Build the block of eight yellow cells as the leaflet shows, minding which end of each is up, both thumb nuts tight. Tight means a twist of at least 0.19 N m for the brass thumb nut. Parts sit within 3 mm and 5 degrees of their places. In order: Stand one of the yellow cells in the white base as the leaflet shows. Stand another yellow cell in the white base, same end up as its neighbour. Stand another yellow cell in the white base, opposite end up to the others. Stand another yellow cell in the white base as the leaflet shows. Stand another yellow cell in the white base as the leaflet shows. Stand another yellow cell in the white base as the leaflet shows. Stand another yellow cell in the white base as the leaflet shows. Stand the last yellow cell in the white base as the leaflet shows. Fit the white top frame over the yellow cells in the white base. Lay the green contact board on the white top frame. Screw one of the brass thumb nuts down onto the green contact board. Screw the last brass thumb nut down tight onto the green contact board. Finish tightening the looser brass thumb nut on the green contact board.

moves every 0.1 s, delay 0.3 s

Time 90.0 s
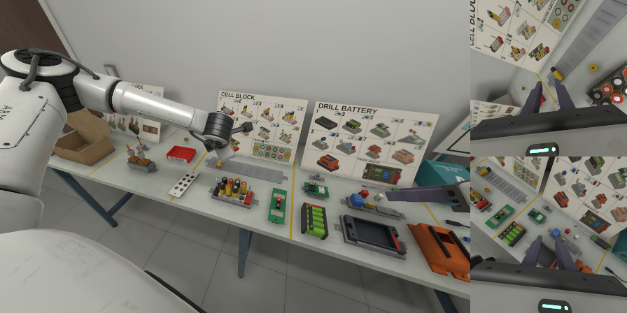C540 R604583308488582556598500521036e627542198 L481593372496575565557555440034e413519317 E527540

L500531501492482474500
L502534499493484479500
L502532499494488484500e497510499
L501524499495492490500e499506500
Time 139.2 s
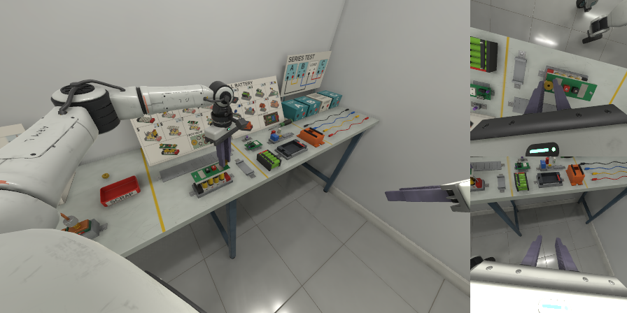C540 R604583308488582556598500521036e627542198 L489603362500600500426500433023e424531323 E527540

L500500500500555500500
L500500500500555500500
L500500500500555500500
L500500500500551500500
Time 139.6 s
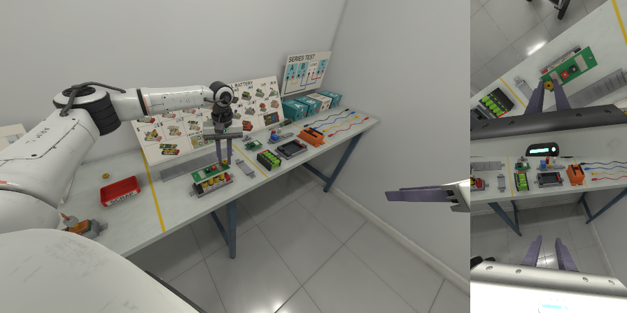C540 R604583308488582556598500521036e627542198 L489604362500600500400500498023e424532323 E527540

L500500500500532500500
Le501496500
hold
L501500500500500500500
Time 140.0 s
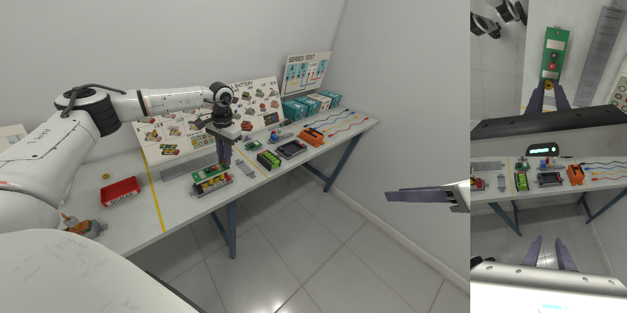C540 R604583308488582556598500521036e627542198 L489604362500600500429500571023e424533323 E527540

L501500500500500500510
L501500500500500500508
hold
hold
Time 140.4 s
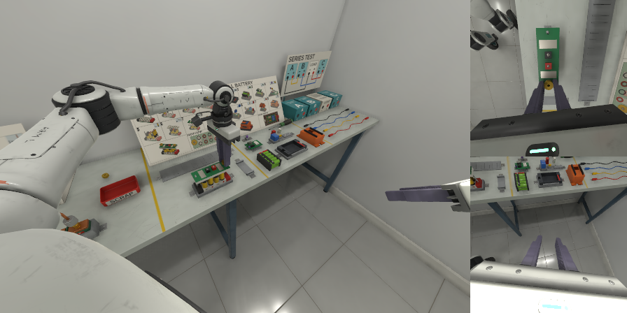C540 R604583308488582556598500521036e627542198 L489603362500600500437500578023e425531323 E527540

hold
hold
L499500500500496500500
L499500500500477500500
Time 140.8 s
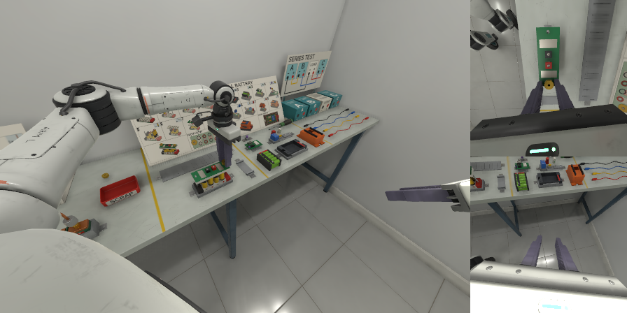C540 R604583308488582556598500521036e627542198 L489603362500600500437500578031e425531323 E527540

L500500500500457500500
L500500500500447500500
L500500500500445500500
L500500500500445500500
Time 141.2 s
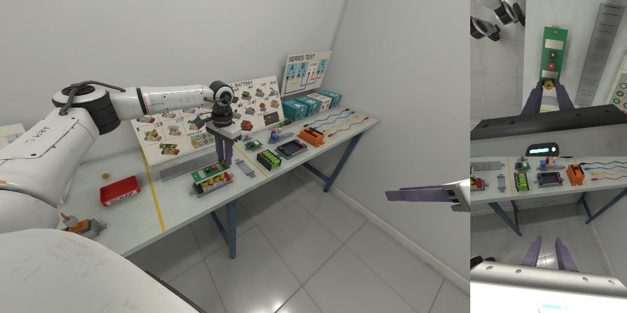C540 R604583308488582556598500521036e627542198 L489603362500600500415500552031e425531323 E527540

L500500500500445500500
L500500500500445500500e501495500
L500500500500446500500
L500500500500446500500
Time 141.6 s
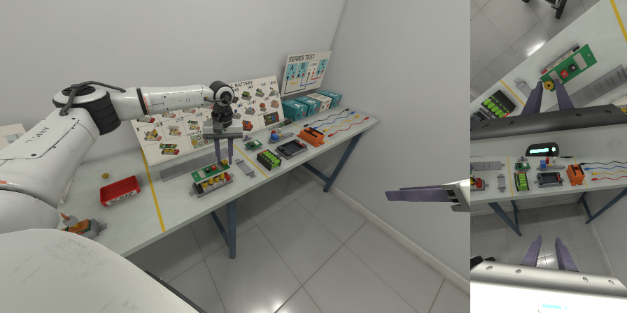C540 R604583308488582556598500521036e627542198 L489603362500600500402500482031e425532323 E527540

L500500500500445500500
L500500500500445500500
L500500500500445500500
L500500500500445500500
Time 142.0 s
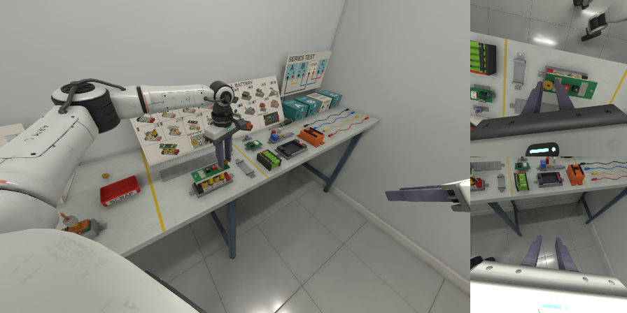C540 R604583308488582556598500521036e627542198 L489603362500600500446500416031e425530323 E527540

L500500500501445500500e500497500
L500500500501445500500
L500500500500445500500
L500500500500446500500
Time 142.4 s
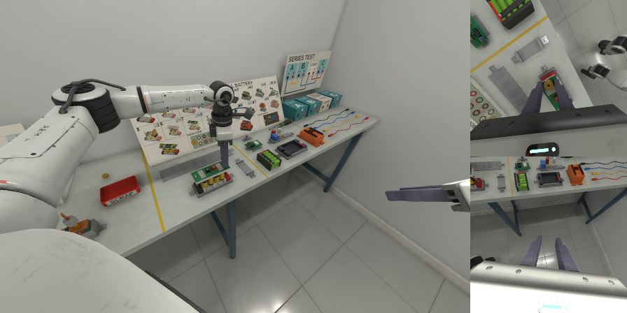C540 R604583308488582556598500521036e627542198 L489603362500600500526500403031e425531323 E527540

L500500500500446500500e501496500
L500500500500445500500
L500500500500445500500
L500500500500445500500
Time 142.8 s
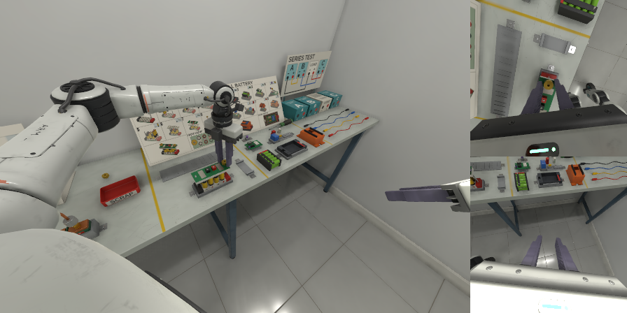C540 R604583308488582556598500521036e627542198 L489603362500600500588500453031e425530323 E527540

L500500500500445500500
L500500500500445500500e501496500
L500500500500445500500
L500500500500446500500
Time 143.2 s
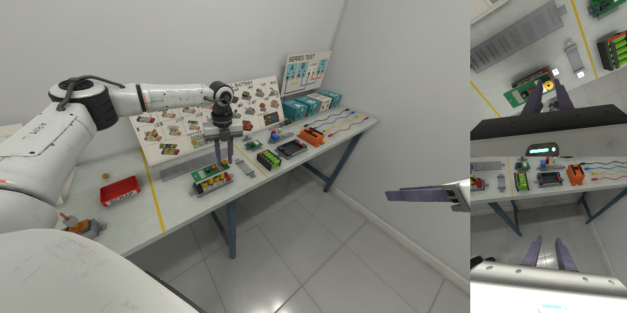C540 R604583308488582556598500521036e627542198 L489603362500600500594500534031e425529323 E527540

L500500500500446500500
L500500500500445500500
L500500500500449500500
L500500500500468500500
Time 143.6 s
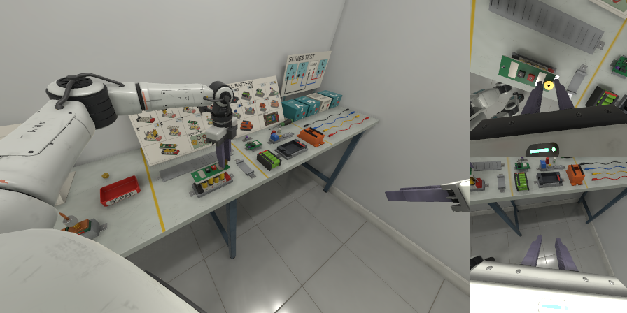C540 R604583308488582556598500521036e627542198 L489603362500600500539500592031e425528323 E527540

hold
L500500500500498500500
L500500500500500500469
hold
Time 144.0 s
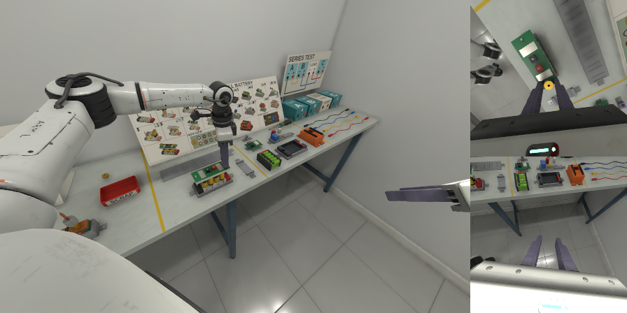C540 R604583308488582556598500521036e627542198 L489603362500600500481500598031e425527323 E527540

hold
hold
hold
hold
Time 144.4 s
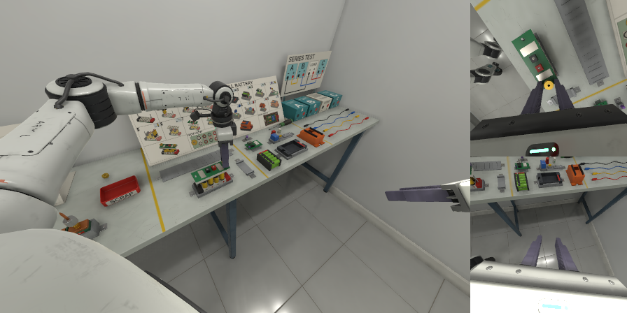C540 R604583308488582556598500521036e627542198 L489603362500600500480500598031e425527323 E527540

L500500500500504500500e501497500
L500500500500523500500e501497500
L500500500500543500500
L500500500500553500500
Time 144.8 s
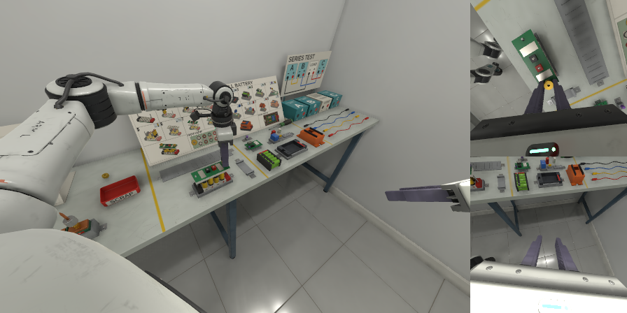C540 R604583308488582556598500521036e627542198 L489603362500600500483500598023e425527323 E527540

L500500500500555500500
L500500500500555500500
L500500500500555500500
L500500500500554500500
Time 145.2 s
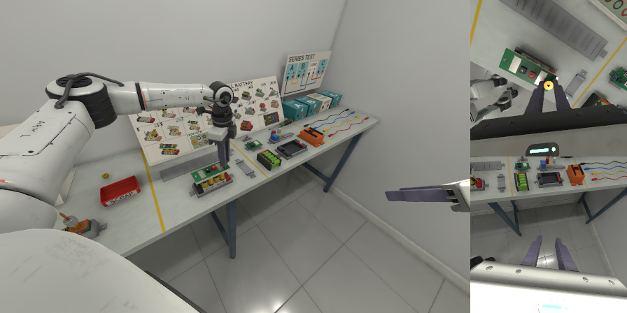C540 R604583308488582556598500521036e627542198 L489603362500600500544500590023e425527323 E527540

L500500500500554500500e501498500
L500500500500555500500
L500500500501555500500
L500500500500555500500
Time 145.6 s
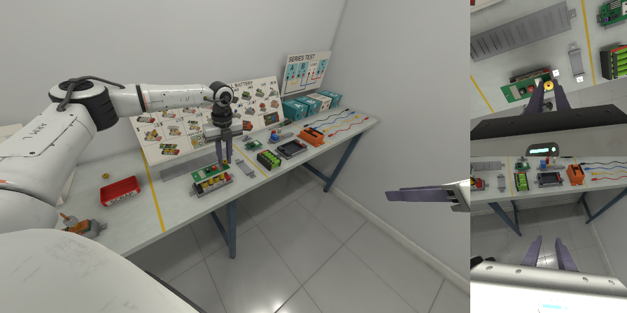C540 R604583308488582556598500521036e627542198 L489603362500600500596500529023e425529323 E527540

L500500500500555500500
L500500500500555500500
L500500500500555500500
L500500500500555500500
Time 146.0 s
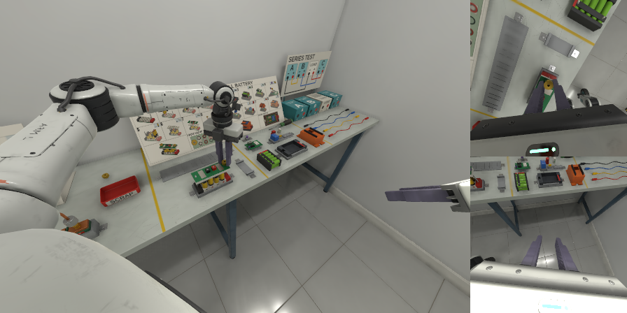C540 R604583308488582556598500521036e627542198 L489603362500600500580500441023e425530323 E527540

L500500500500555500500e500500500
L500500500500555500500
L500500500500555500500
L500500500500555500500
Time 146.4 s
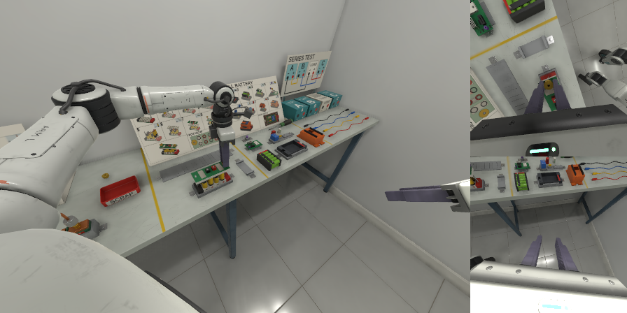C540 R604583308488582556598500521036e627542198 L489604362500600500510500401023e425531323 E527540

L500500500500555500500
L500500500500555500500e500500500
L500500500500555500500
L500500500500555500500
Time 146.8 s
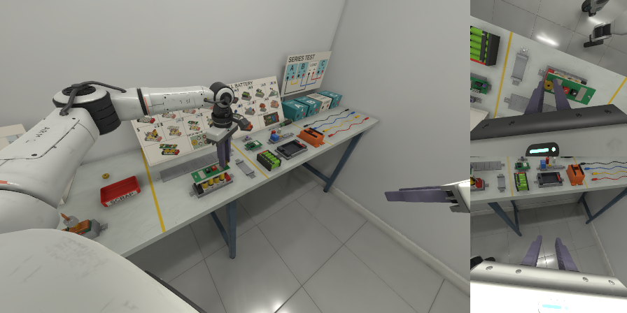C540 R604583308488582556598500521036e627542198 L489604362500600500442500419023e425532323 E527540

L500500500500555500500
L500500500500555500500
L500500500500554500500e500499500
L500500500500554500500
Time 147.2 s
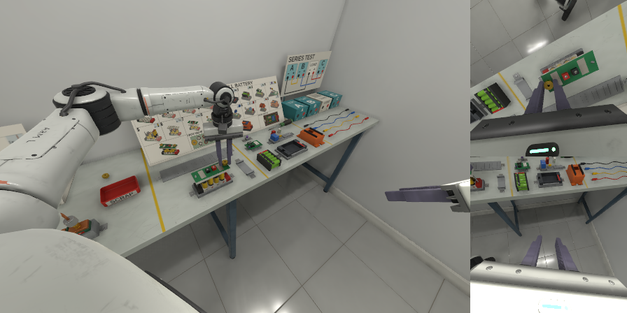C540 R604583308488582556598500521036e627542198 L489604362500600500401500488023e424532323 E527540

L500500500500551500500
L500500500500532500500
L500500500500512500500
hold
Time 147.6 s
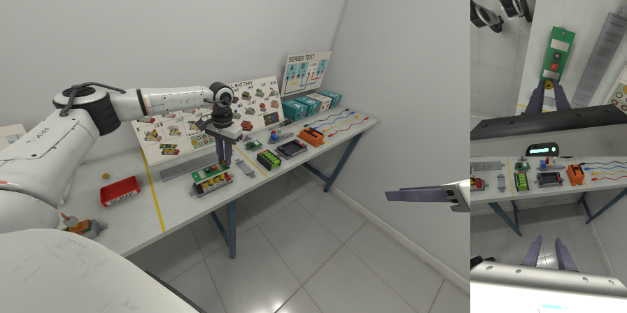C540 R604583308488582556598500521036e627542198 L489604362500600500429500571023e424532323 E527540

hold
L500500500500500500510
L500500500500500500508
hold
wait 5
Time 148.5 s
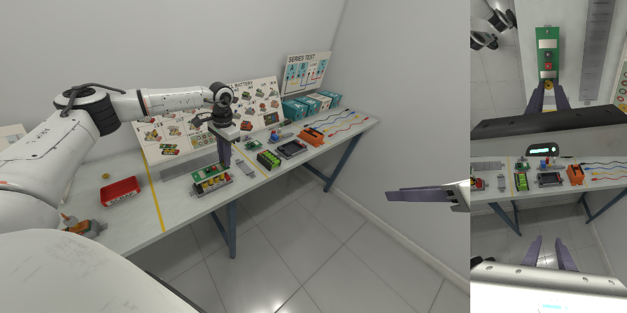C540 R604583308488582556598500521036e627542198 L489604362500600500437500578023e424533323 E527540

L500500500500496500500
L500500500500477500500
L500500500500456500500
L500500500500447500500e501496500
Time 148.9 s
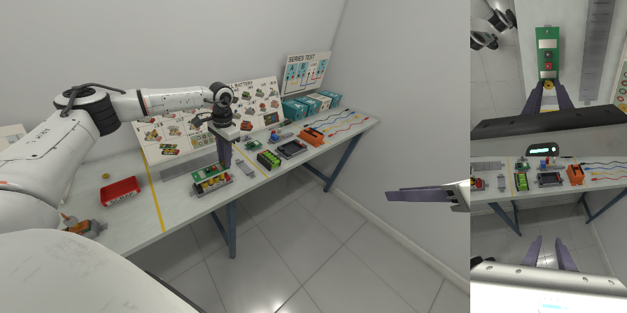C540 R604583308488582556598500521036e627542198 L489604362500600500437500578031e424533323 E527540

L500500500500445500500
L500499500500445500500
L500500500500445500500
L500500500500445500500
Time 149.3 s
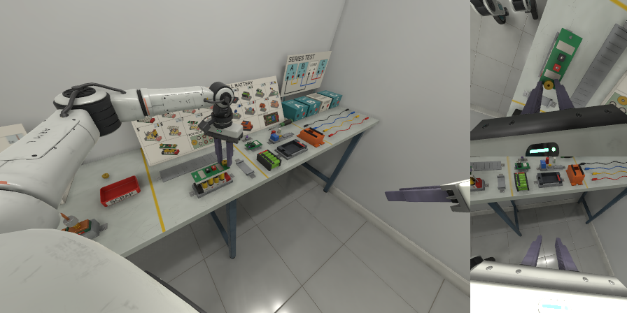C540 R604583308488582556598500521036e627542198 L489604362500600500403500524031e425531323 E527540

L500500500500445500500
L500500500500445499500e500495500
L500500500500446499500
L499500500500446500500
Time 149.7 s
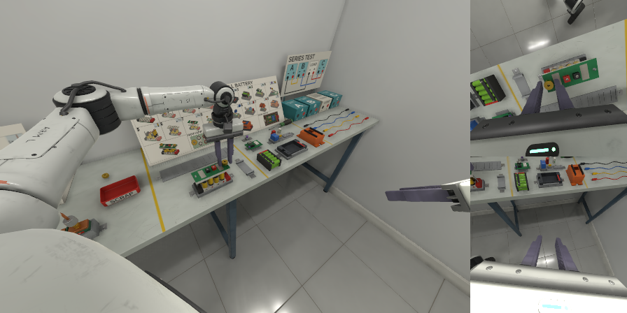C540 R604583308488582556598500521036e627542198 L489603362499600500412500453031e425531323 E527540

L500500500500445500500
L500500500500445500500
L500500500500445500500
L500500500500445500500
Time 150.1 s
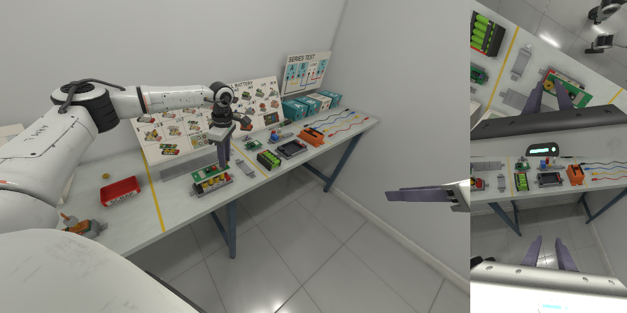C540 R604583309488582556598500521036e627542198 L489604362500600500484500401031e425530323 E527540

L500500500500445500500
L500500500500445500500e501496500
L500500500500445500500
L500500500501446500500
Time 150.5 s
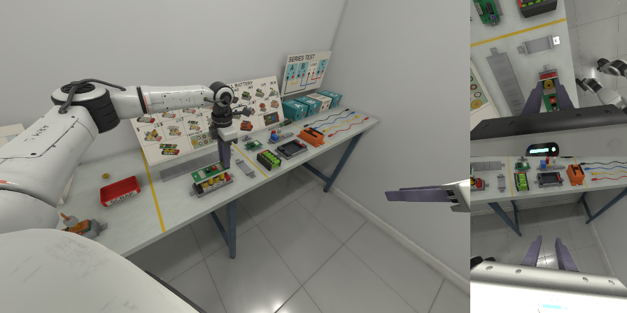C540 R604583308488582556598500521036e627542198 L489604362500600500562500422031e425530323 E527540

L500500500500446500500
L500500500500445500500
L500500500500445500500e501496500
L500500500500445500500
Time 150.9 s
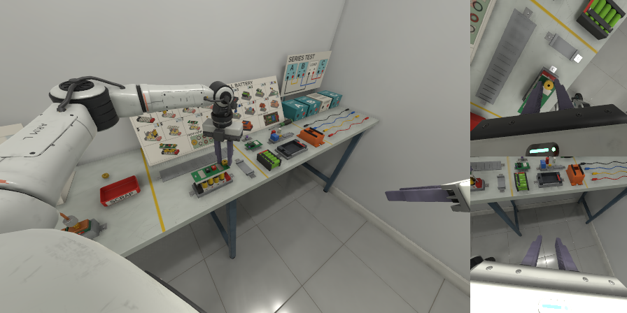C540 R604583308488582556598500521036e627542198 L489604362500600500600500493031e425529323 E527540

L500499500500445500500
L500500500500445500500
L500500500500445500500
L500500500500445500500e501497500
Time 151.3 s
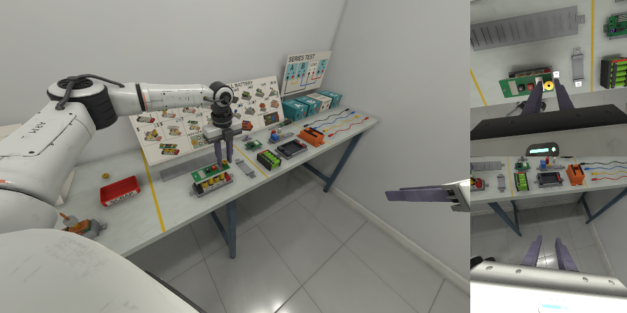C540 R604583308488582556598500521036e627542198 L489603362500600500572500569031e425528323 E527540

L500500500500449500500
L500500500500469500500
L500500500500489500500
hold
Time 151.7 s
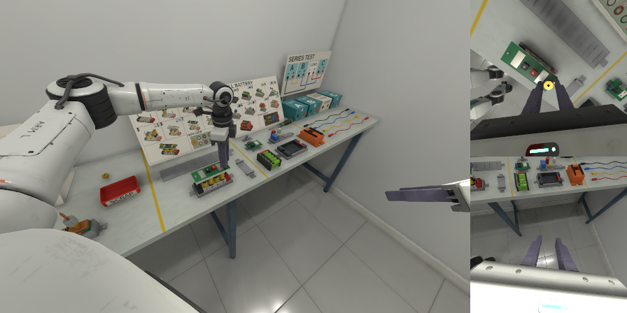C540 R604583308488582556598500521036e627542198 L489603362500600500499500600031e425527323 E527540

L500500500500500500469
hold
hold
hold
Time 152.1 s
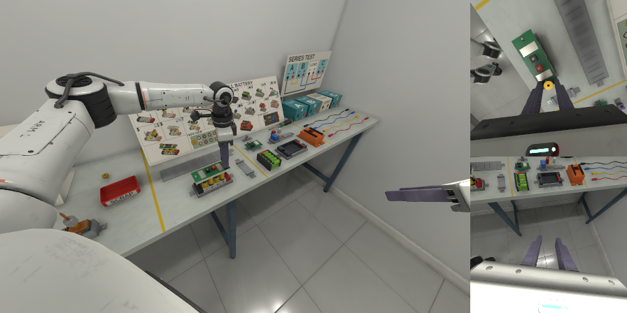C540 R604583308488582556598500521036e627542198 L489603362500600500480500598031e425527323 E527540

L500500500500504500500
L500500500500523500500
L500500500500544500500
L500500500500553500500e502500501
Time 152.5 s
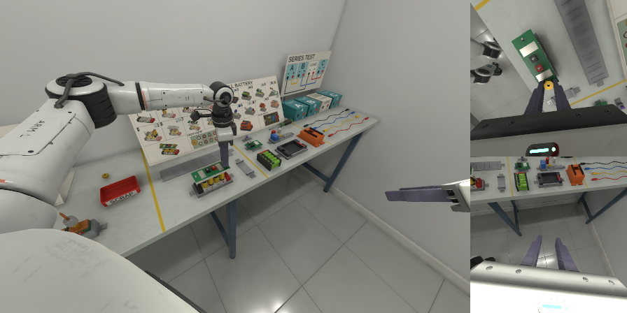C540 R604583308488582556598500521036e627542198 L489603362500600500480500598023e425527323 E527540

L500500500500554500500
L500500500500555500500
L500500500500555500500
L500500500500555500500
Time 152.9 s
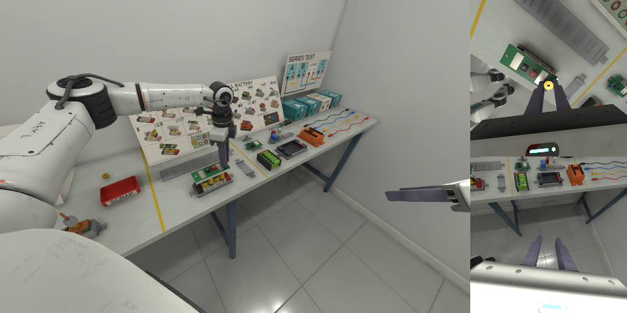C540 R604583308488582556598500521036e627542198 L489603362500600500534500594023e425528323 E527540

L500500500500555500500
L500500500500555500500
L500500500500555500500e501498500
L500500500500555500500
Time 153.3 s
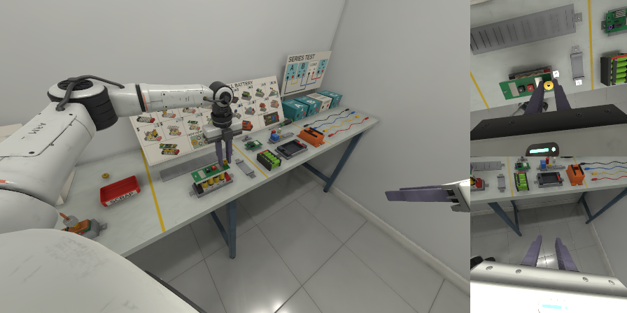C540 R604583308488582556598500521036e627542198 L489603362500600500592500539023e425529323 E527540

L500500500500555500500
L500500500500555500500
L500500500500555500500
L500500500500555500500
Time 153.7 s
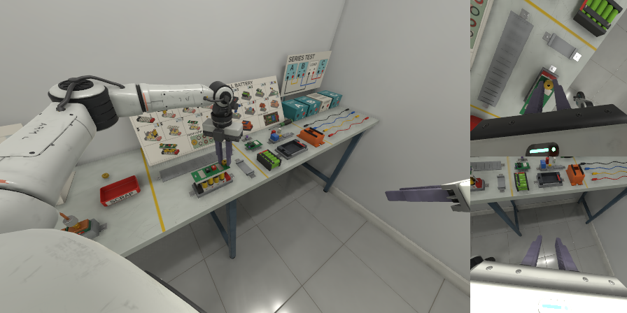C540 R604583308488582556598500521036e627542198 L489603362500600500586500449023e425529323 E527540

L500500500500555500500
L500500500500554500500e500500500
L500500500500554500500
L500500500500555500500
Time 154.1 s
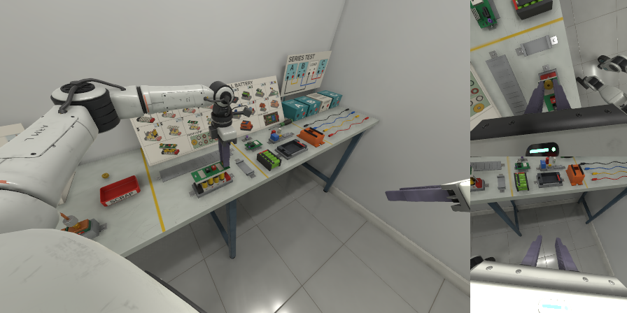C540 R604583308488582556598500521036e627542198 L489603362500600500530500405023e425530323 E527540

L500500500500555500500
L500500500500555500500
L500500500500555500500e498499499
L500500500500555500500
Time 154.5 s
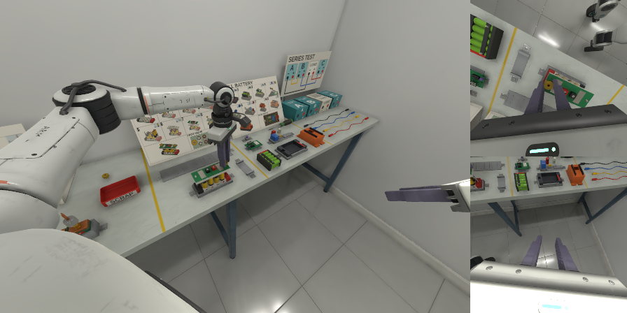C540 R604583308488582556598500521036e627542198 L489604362500600500442500419023e425532323 E527540

L500500500500555500500
L500500500500555500500
L500500500500555500500
L500500500500555500500
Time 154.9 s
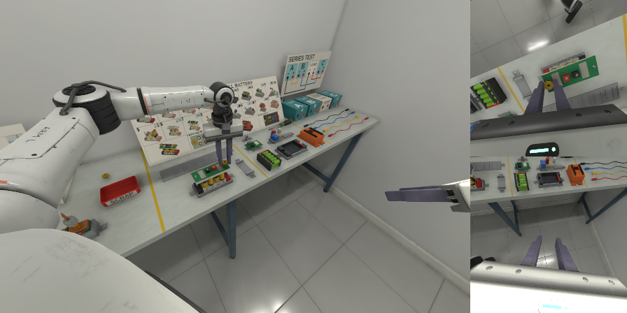C540 R604583308488582556598500521036e627542198 L489604362500600500401500488023e425532323 E527540

L500500500500551500500e500499500
L500500500500532500500
hold
hold
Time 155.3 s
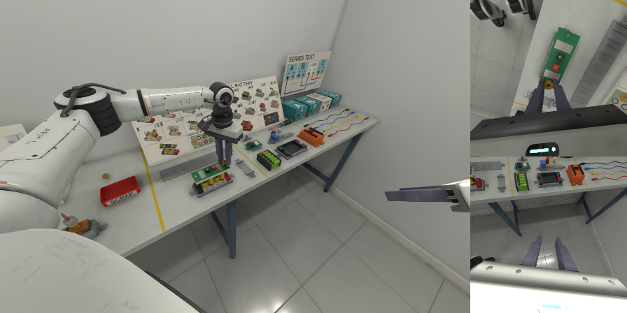C540 R604583308488582556598500521036e627542198 L489604362500600500424500564023e424532323 E527540

L500500500500500500500
hold
L500500500500500500510
L500500500500500500508
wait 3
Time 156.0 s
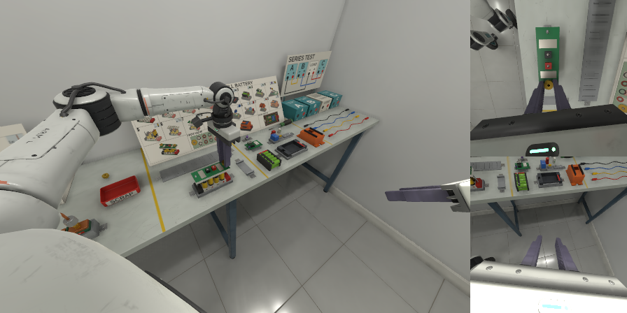C540 R604583308488582556598500521036e627542198 L489604362500600500437500578023e424532323 E527540

hold
L500500500500496500500
L500500500500477500500
L500500500500457500500
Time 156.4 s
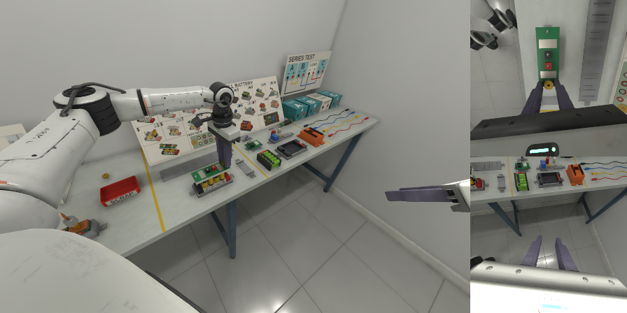C540 R604583308488582556598500521036e627542198 L489604362500600500437500578031e424532323 E527540

L500500500500447500500
L500500500500445500500e501497500
L500500500500445500500
L500500500500445499500
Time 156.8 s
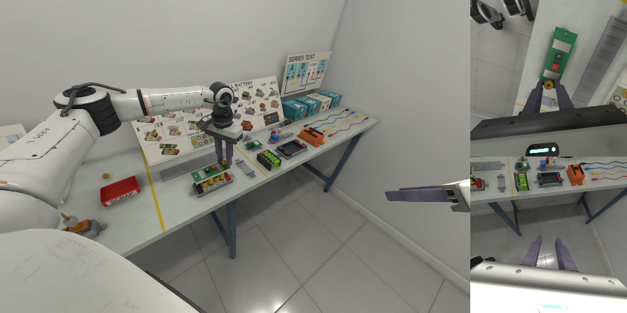C540 R604583308488582556598500521036e627542198 L489604362500600500406500534031e424532323 E527540

L500500500500445499500
L500500500500445500500
L500500500500446500500e501496500
L500500500500446500500
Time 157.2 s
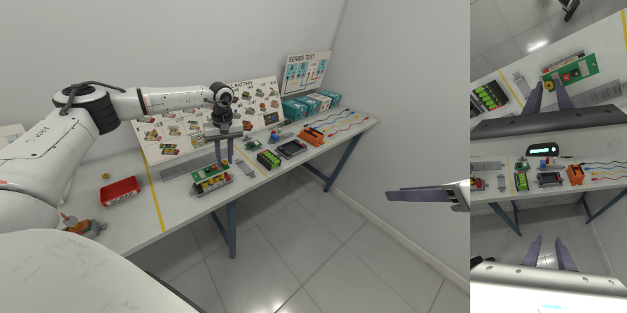C540 R604583308488582556598500521036e627542198 L489604362500600500412500453031e424532323 E527540

L500500500500445500500
L500500500500445500500
L500500500500445500500
L500500500500445500500
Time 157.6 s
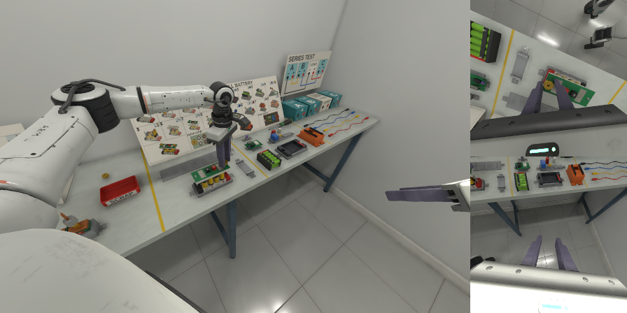C540 R604583308488582556598500521036e627542198 L489604362500600500474500403031e425530323 E527540

L500500500500445500500e499495499
L500500500500445500500
L500500500501446500500
L500500500500446500500
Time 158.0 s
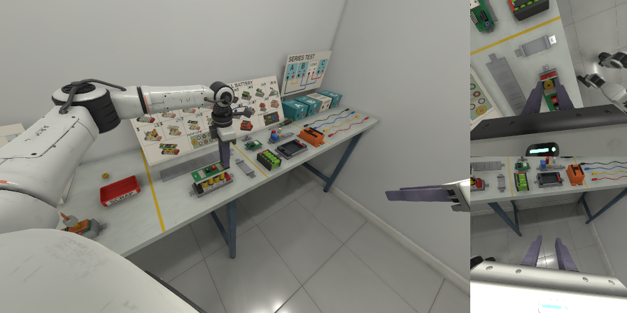C540 R604583308488582556598500521036e627542198 L489604362500600500545500411031e425531323 E527540

L500500500500445500500
L500500500500445500500
L500500500500445500500
L500500500500445500500e501496500
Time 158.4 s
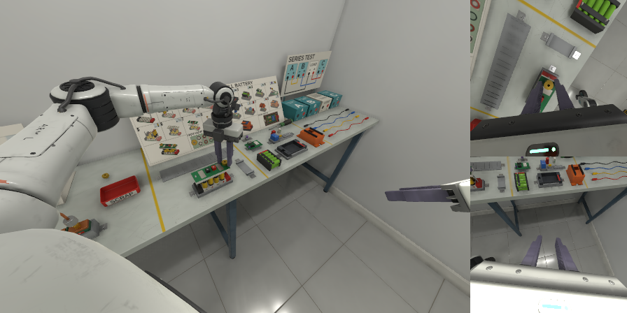C540 R604583308488582556598500521036e627542198 L489604362500600500596500473031e425529323 E527540

L500500500500445500500
L500500500500445500500
L500500500500445500500
L500500500500445500500
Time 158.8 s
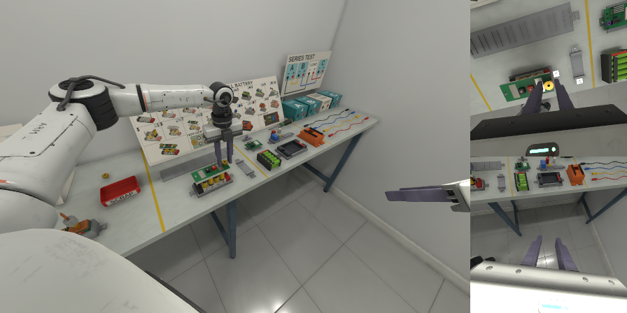C540 R604583308488582556598500521036e627542198 L489604362500600500579500561031e425528323 E527540

L500500500500446500500e501496500
L500500500500449500500
L500500500500468500500
L500500500500489500500
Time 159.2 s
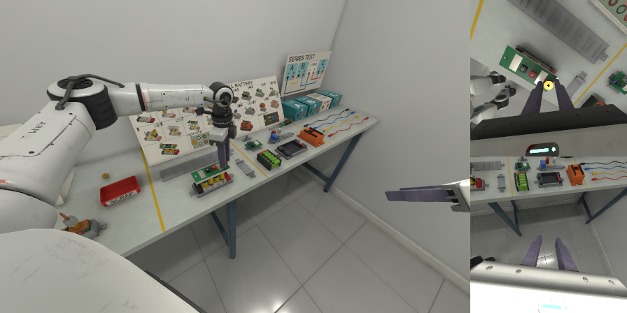C540 R604583308488582556598500521036e627542198 L489604362500600500519500598031e425528323 E527540

hold
L500500500500500500469
hold
hold
